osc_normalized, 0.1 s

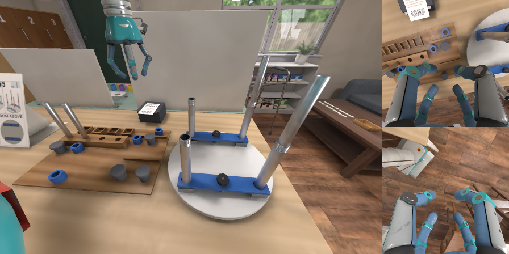R 296 -400 1186, 0 0 -100, 1 -100 0, 47, tips 0 -30 123, 29 0 123, 0 30 123, -30 0 123. L 400 403 1078, 0 1 -100, 85 -53 0, 42, tips 0 28 123, 28 0 123, 0 -27 123, -28 0 123. Base. Head 32 36. Camera 150 46 1172, 69 43 -59, 53 -85 0

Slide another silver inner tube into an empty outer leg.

[0.000, 0.000, 0.000, 0.000, 0.000, 0.000, 0.26, 0.000, 0.000, 0.000, 0.000, 0.000, 0.000, 0.000, 0.000, 0.000, 0.000, 0.000, 0.000, -0.074, 0.128, -0.033, 0.000, 0.000, 0.000, 0.34, 0.000, 0.000, 0.000, 0.000, 0.000, 0.000, 0.000, 0.000, 0.000, 0.000, 0.000, 0.000, 0.000, 0.000, 0.000, 0.000, 0.000]
